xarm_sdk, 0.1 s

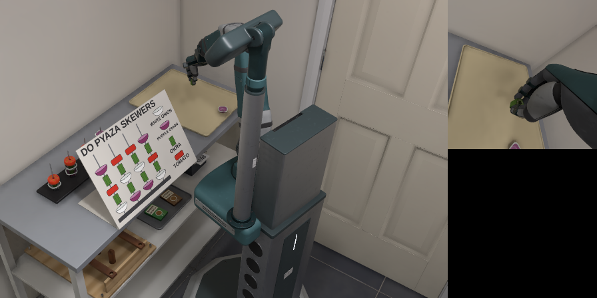R 559 -183 171, 0 0 -100, 93 -36 0, 9, tips 15 35 124, 21 59 125, 4 57 125. Base. Camera -736 985 1345, 52 -55 -66, -70 -72 5
arm.set_servo_cartesian([559.2, -182.6, 171.1, -180.0, 0.3, 68.7])
arm.set_gripper_position(77)
arm.move_thumb(15.4, 34.5, 124.4)
arm.move_index(20.9, 59.1, 125.5)
arm.move_middle(4.0, 57.3, 125.4)
base.move(0.0, 0.0, 0.0)

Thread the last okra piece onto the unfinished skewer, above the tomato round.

arm.set_servo_cartesian([569.4, -126.6, 190.0, -179.8, -0.2, 74.2])
arm.set_gripper_position(0)
arm.move_thumb(16.0, 44.7, 121.3)
arm.move_index(20.3, 52.4, 123.0)
arm.move_middle(4.3, 53.6, 123.8)
